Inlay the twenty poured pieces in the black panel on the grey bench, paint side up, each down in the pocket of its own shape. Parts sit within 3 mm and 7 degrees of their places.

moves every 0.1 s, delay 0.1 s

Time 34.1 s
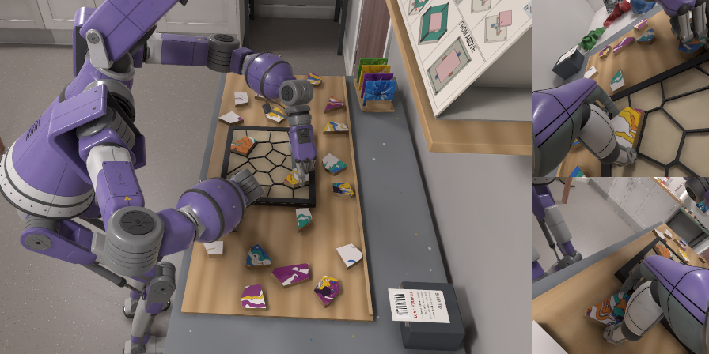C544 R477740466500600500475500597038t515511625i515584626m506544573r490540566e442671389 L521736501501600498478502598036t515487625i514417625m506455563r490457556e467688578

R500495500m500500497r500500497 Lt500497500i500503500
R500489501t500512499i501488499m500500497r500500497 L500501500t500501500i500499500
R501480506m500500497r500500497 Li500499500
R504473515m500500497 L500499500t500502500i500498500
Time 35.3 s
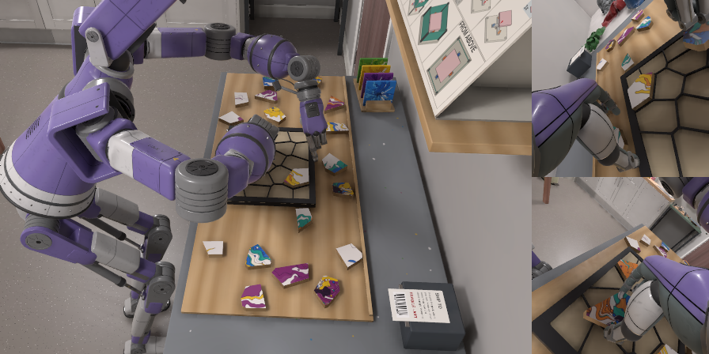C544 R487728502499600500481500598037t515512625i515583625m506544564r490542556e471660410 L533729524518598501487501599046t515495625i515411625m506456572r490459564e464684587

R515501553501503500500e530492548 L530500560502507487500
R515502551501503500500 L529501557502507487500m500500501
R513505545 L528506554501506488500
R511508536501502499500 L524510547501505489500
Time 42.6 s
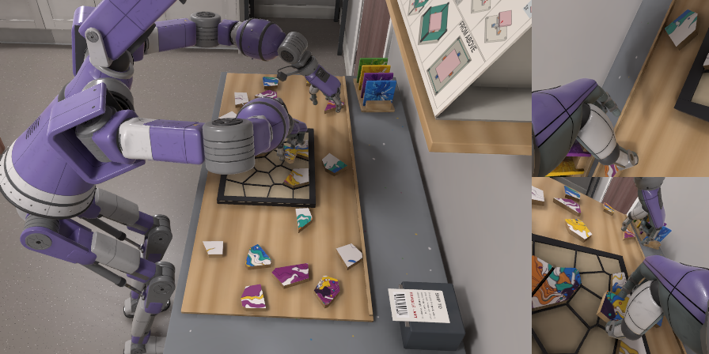C544 R511729519501600501562499579025t515518624i515571625m506545562r490543556e483653432 L549730578516596524416500554042t515492625i515415626m506456574r490460566e453684605

R488510510500506500500 L517513533498509502500
R496509504 L508516515
R500506500 L502512504501502500500
L500505502
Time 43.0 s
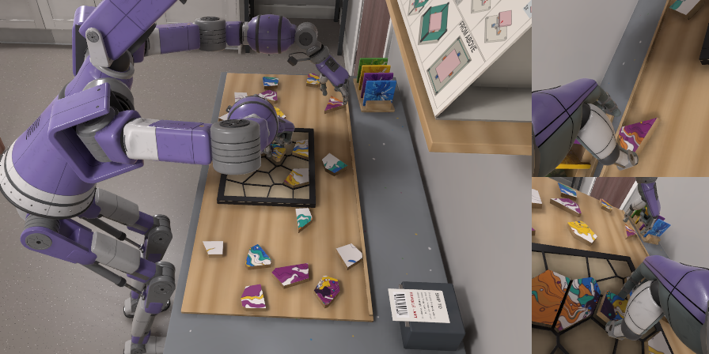C544 R507733523501600501567499574025t515518624i515571625m506545562r490543556e485656435 L554735590515597519422500563041t515492625i515415626m506456574r490460566e457686600

hold
hold
R500502501 L500505500500499500500i500501500
R501504501 L500510500t500494500i500507500
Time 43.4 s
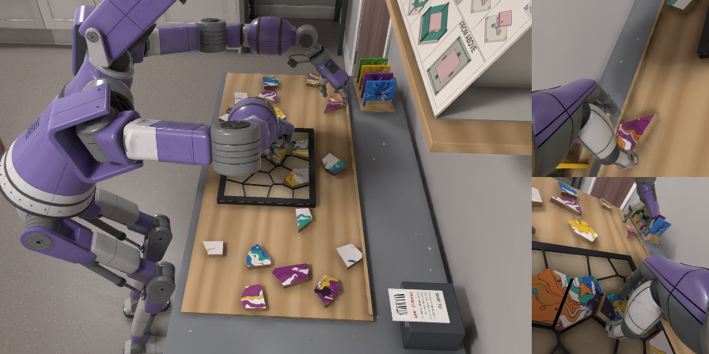C544 R507734523501600501567499574025t515518624i515571625m506545562r490543556e485656435 L554736590516597519423500563041t515492625i515415626m506456574r490460566e457686600

R501505501 L500512500t500489500i500511500
R500504500 L500509500t500489500i500510500
R500504500 L500505500t500497500i500505500
R500504500 Lt500498500i500502500
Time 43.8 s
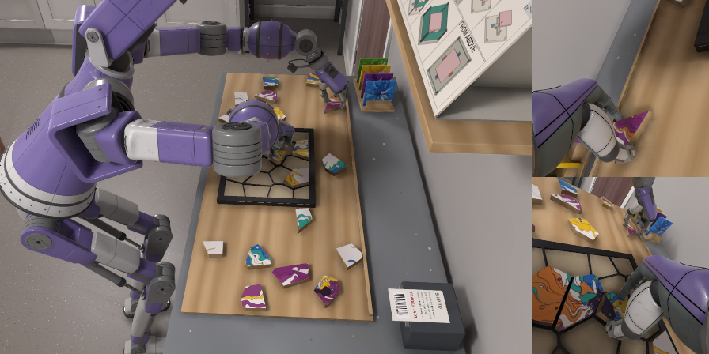C544 R507736523501600501567499574025t515518624i515571625m506545562r490543556e486658435 L554740590515597519422500563027t515482625i515425626m506456574r490460566e457688599

Lt500499499i500504499
Lt501493499i501509499m500500498r500500498
Lt501489498i502513497m500500497r500500497
Li501511498m500500497
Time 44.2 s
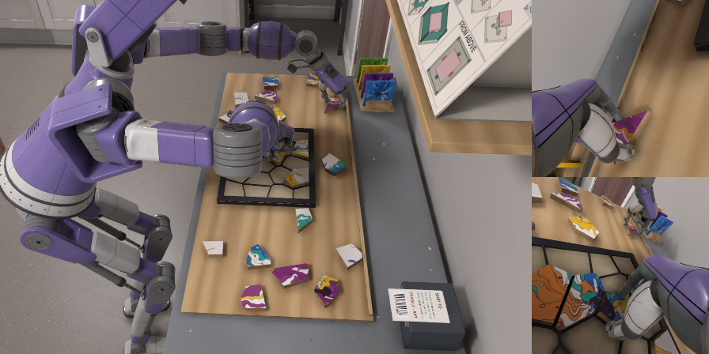C544 R507736523501600501567499574025t515518624i515571625m506545562r490543556e486658435 L554740590515597519422500563025t515482624i515428625m506456573r490460565e457688599

Rt500508499i501491498 L500499500t501488498i501511498m500500497r500500497
R500501500t500503500i500497500 L500495500t500488498m500500497r500500497
Rt500499500i500501500 L500489500m500500497
Rt500499500 L497481497m500500497r500499497
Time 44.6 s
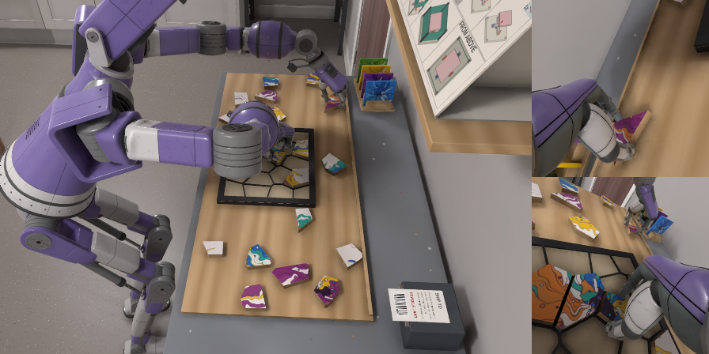C544 R507737523501600501567499574027t515517624i515572626m506545562r490543556e486658435 L554738590515597519422500563024t515481624i515428625m506456568r490460561e457687599

R500499500t500498500i500502500 L492475492500499500500
R500493500t500498500i500502500 L481477483500498500500m500500497r500499497
R500486497t500495500i500507500m500499502r500499502e496488496 L470484473500497500500e478494528
R504483481t500490500i500512500m500499505r500499505e489485482 L464493467499496500500e477496526
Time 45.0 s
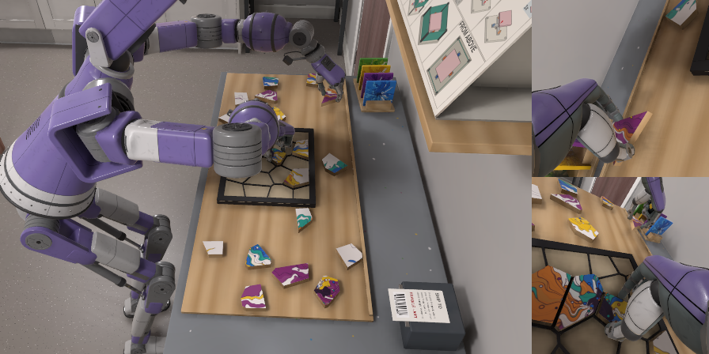C544 R507734523501600501567499574031t515514624i515576626m506545563r490543556e485656434 L547729583515597520421500561024t515481624i515428625m506456565r490459558e451684608

R509484463t500485500i500516500m500499506r500499506e481486465 L462497464499496500500t502489499m500499498r500499498
R513490448t500484500i500516500m500500506r500499505e475496455 L462500463499496500500
R514497441500499500500t500490500m500500506r500499505e470511449 L462501464500496501500
R515500440t500496500m500500505r500499504e466520448 L463500465499496501500
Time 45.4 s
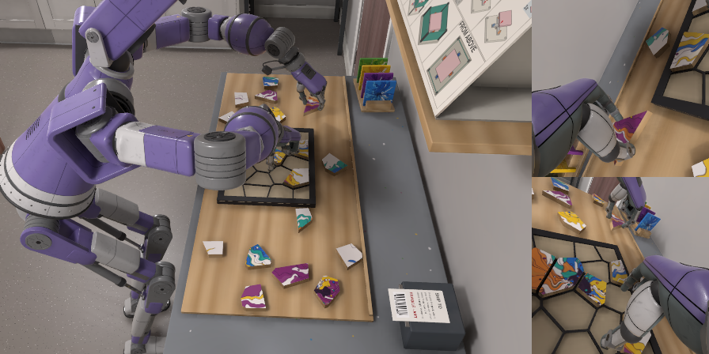C544 R511729507501600501567498574055t515499625i515593626m506544569r490541562e479653422 L533728570515597520418501557024t516481624i515428625m506455563r490458556e445684614

R515501438499499501500m500499504r500499503 L463501465499496501500
R515500439e464515462 L464500466500496500500
R515500439499499500500m500500501r500500501 L463501465500496500500
R515501438499498500500 L462500464500496500500
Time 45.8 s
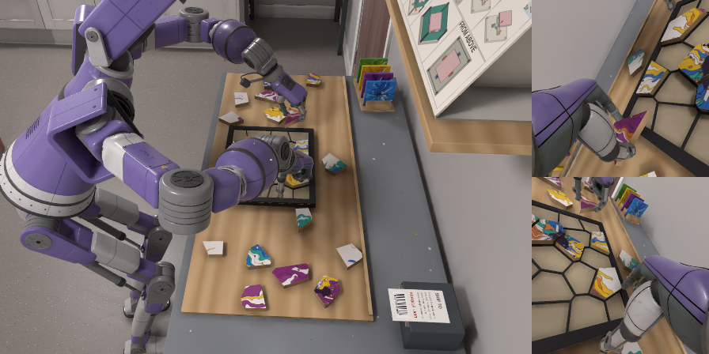C544 R517729481500600501566499575057t515497625i515596626m506543574r490540566e464661403 L518729556514597521414501552024t516481625i515428625m506455563r490458556e442685615

R515500439 L463499464499496500500
R515501438 L463500465499496501500
R515500438499499500500 L463500464500496501500t500489498r500499500e515505485
R515500440 L464500466500496500500
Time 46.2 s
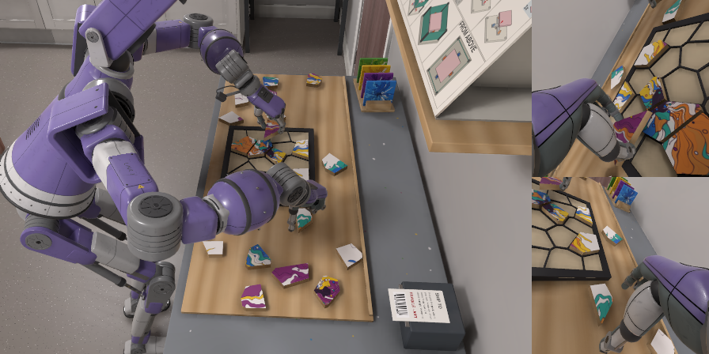C544 R524729455500600501565499576057t515497625i515596626m506544574r490540566e451666394 L502728540513597521411502546024t516481625i515428625m506455563r490458556e445689612

R515500439499499500500 L463500465500496500500
R515501438499498500500 L463501465500496501500
R515501439 L465502466500496501500
R514505446e508498504 L470506472500497500500e517510468
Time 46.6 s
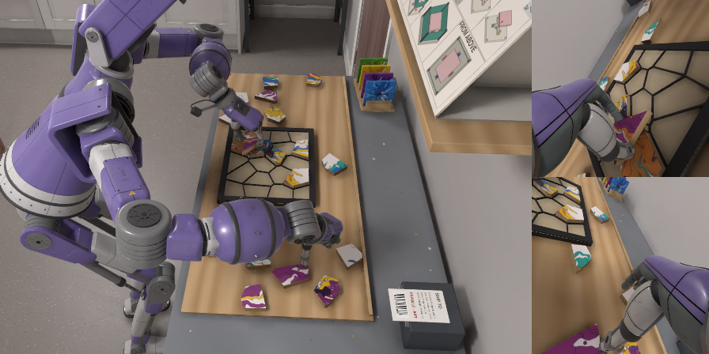C544 R531730426500600500564500577057t515497625i515596626m506544574r490540566e447669391 L485729524511597522408502540024t516481624i515428625m506455563r490457556e455694598

R512509453 L476509478501498500500e513509473
R508512471499499500500 L486511488e506508484
R503515488 L495511495
R501510498
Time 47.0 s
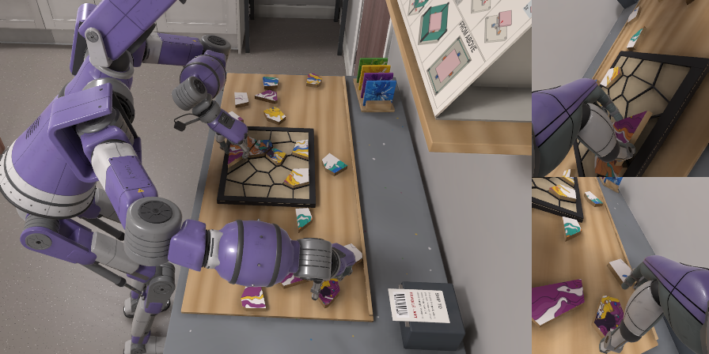C544 R535734412500600500563500578057t515497625i515596626m506544574r490540566e451669393 L478733518511597523408502539024t516481624i515428625m506455563r490457556e458697591

L500502500
R500500500 L500500500
hold
R500501500t500502500i500499500
R500505501t500508500i500493500 L500502500500501500500
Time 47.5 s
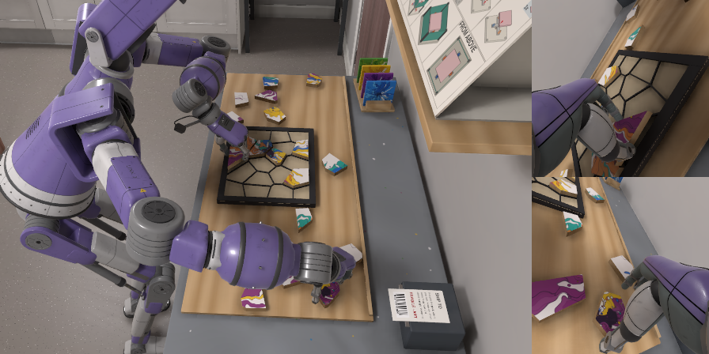C544 R535735412500600500563500578057t515497625i515596626m506544574r490540566e451669393 L478733518511597523408502539024t516481624i515428625m506455563r490457556e458697591

R499510501t500511500i500490500 L500504499500502500500
R499511500t500504500i500497500 L500505499
R500509500t500504500i500497500m500500499r500500499 L500505500
R500505500t500501500i500499500m499500500r500499500 L500505500
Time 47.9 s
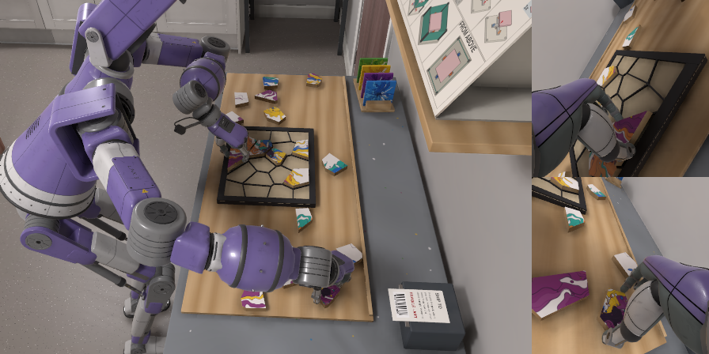C544 R534739412500600500563500578045t515506625i515588626m506544574r490540566e451670393 L478735517511597522409502540024t516481624i515428625m506455563r490457556e458698591

Rt500503500r500500501 L500504500
Rt500503500i500497500m500500501r500500501
Ri500498500r500501500
Rt501507500i501493500m501500498r500500497
Rt501511500i501490500m500500497
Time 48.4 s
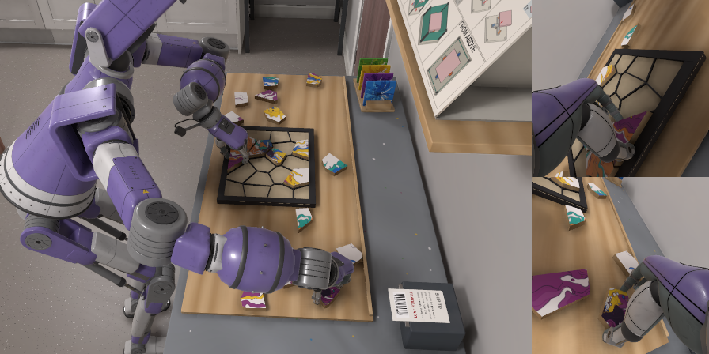C544 R534740412500600500563500578042t515508625i515586626m506544575r490540566e452670394 L478736517511597522408501540024t515481624i515428625m506455563r490457556e457699592

R500499500m500500497r500500497 L500501500t500492499i501509499
R500493500t500511499i500489499m500500497r500500497 Lt500497500i500503500
R500486502500501500500m500500497r500500497 L500502500t500501500i500499500
R497476512500506500500m500500497r500500497 Lt500502500
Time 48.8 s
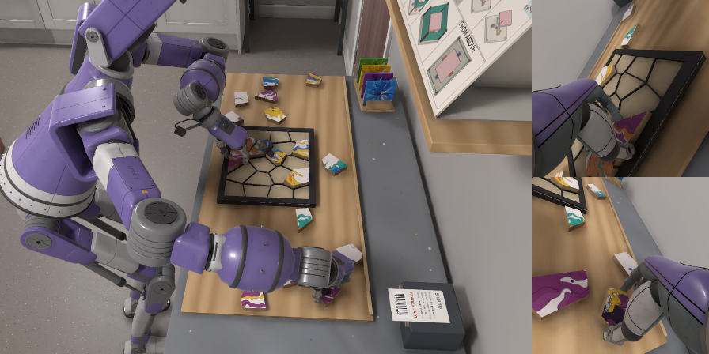C544 R534737413500600500563500577040t515509625i515585625m506544570r490540562e451670393 L478736517511597522408501540025t515481625i515427626m506455563r490457556e457699591

R492472524500512501500m500500497r500500497 L500501501t501502500i500498500
R487479535499519501500 L499495501t501503500i500498500
R484490543499523501500m500500497r500501497 L499489501500501499500t501506500i500494500m500500502r500501502
R483496549500526501500 L499486506499507500500t500511500i500489500m500501506r500501505
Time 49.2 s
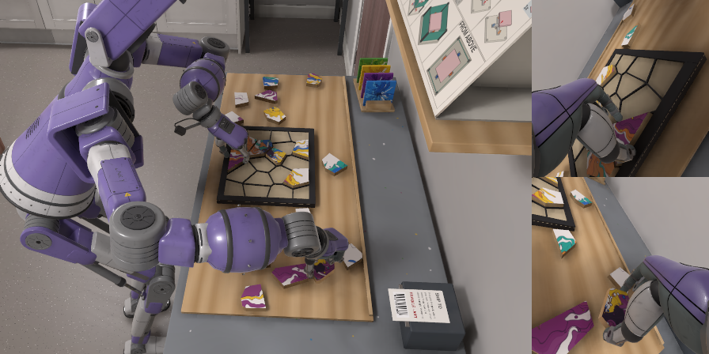C544 R529729426499600498580502560040t515509624i515584625m506544567r490541558e442669389 L478734518512597522409502541030t515485624i515424626m506455563r490457556e458698592

R483499550500526502500m500500497 L498486516498516501500i500489500m500500506r500501505
R483499551500527502500r500501499 L497488526497525502500t500506500m500500506r500501505
R482499553500529501500 L496493533497532503500m500500505r500501505e453475564
R481500555500530501500m500501498r500501499 L495498536497536504500m500501504r500501504
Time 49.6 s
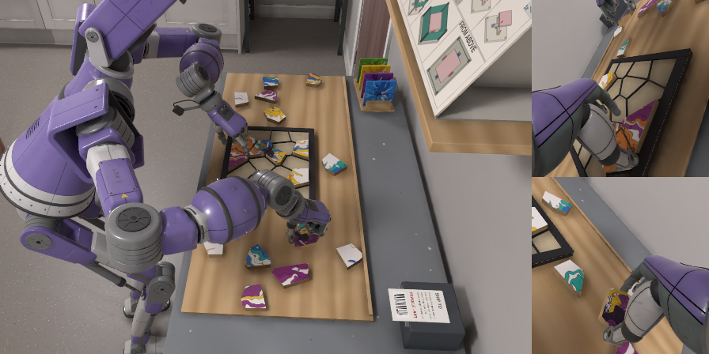C544 R523728444496600499595504530040t515509624i515584625m506544564r490542557e443669389 L477730525515598516423501563044t515493624i515413626m506456570r490458562e451693604

R482500553500528501500 L495500535497536505500m500501503r500501503
R483500552500528501500 L497500535497535505500r500501502e454474535
R483500551501528502500e553486541 L498499535497535505500m500500501e465477523
R483500551501528502500e553485550 L498499535498534505500
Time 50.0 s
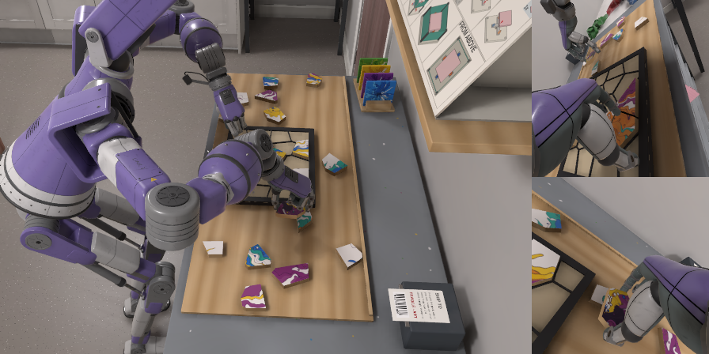C544 R514728469494600501599506485040t515509624i515584625m506545562r490543556e464664403 L475730541514599505469500595044t515494624i515413626m506457574r490460566e426680626

R482500552501529502500e552488560 L497500535499536505500
R481500554501530502500e548491570 L497500536500538505500
R480500558501531502500e543494577 L497499538501540506500
R480500558501531502500e533499578 L496500537502540506500
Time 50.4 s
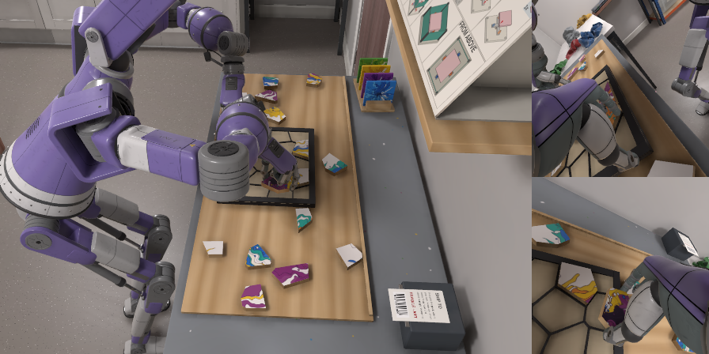C544 R506728492493600505584508446040t515509624i515584625m506545562r490543556e484659430 L473729556508600498522500598044t515494624i515413626m506457574r490460566e424678628

R479502556501530502500e524499577 L496503536502539505500
R481503551501528501500e513491571 L496508533503536505500e512503495
R486505538501520500500e505493552 L497511525504527503500e514504492
R492509521501511500500e503502529 L498515513503515502500
